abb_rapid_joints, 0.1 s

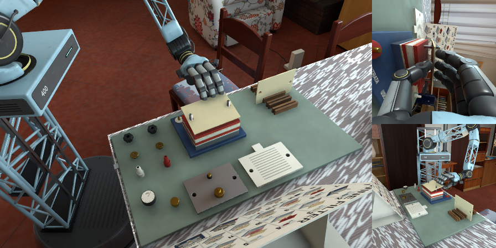R joints -60 68 -32 112 -60 57 163, 643 55 141, 41 -90 -15, 6 -13 99, 3, tips 0 -15 175, 30 11 178, 0 11 178, -30 11 177. Torso joints 546. Base. Camera 630 -607 709, -9 68 -73, 100 3 -9
MoveAbsJ [-60.2,67.9,-31.8,111.8,-60.0,56.9,162.9], vmax, fine, tool0;
g_MoveTo 2.6;
Set_thumb [0.0,-14.8,175.1];
Set_index [30.3,11.2,178.2];
Set_middle [0.0,11.1,177.8];
Set_ring [-30.3,11.1,177.4];
Set_torso [546.4];
Set_base [0.0,0.0,0.0];

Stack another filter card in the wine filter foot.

MoveAbsJ [-61.6,64.8,-31.3,112.4,-58.8,59.1,161.0], vmax, fine, tool0;
g_MoveTo 13.9;
Set_thumb [0.0,-22.3,175.1];
Set_index [30.3,19.2,178.2];
Set_middle [0.0,19.1,177.8];
Set_ring [-30.3,18.1,177.3];
Set_torso [547.3];
